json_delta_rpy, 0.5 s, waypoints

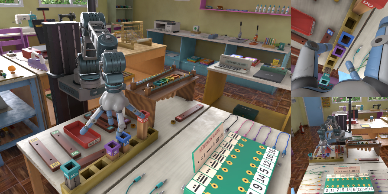R 606 -234 183, -1 1 -100, 95 -32 -1, 60, tips 0 -40 158, 124 0 138, 0 40 158, -124 0 138. Base. Camera 1121 -672 642, -58 69 -44, 75 66 5

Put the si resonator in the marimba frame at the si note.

{"arm": {"position": {"x": 8.2, "y": -22.0, "z": -36.8}, "rotation": {"roll": -0.4, "pitch": -0.4, "yaw": -0.1}, "thumb": {"thumb_x": 0.0, "thumb_y": -0.1, "thumb_z": 0.0}, "index": {"index_x": -0.4, "index_y": 0.0, "index_z": 0.7}, "middle": {"middle_x": 0.0, "middle_y": -0.3, "middle_z": -0.1}, "ring": {"ring_x": 0.2, "ring_y": 0.0, "ring_z": -0.3}}}
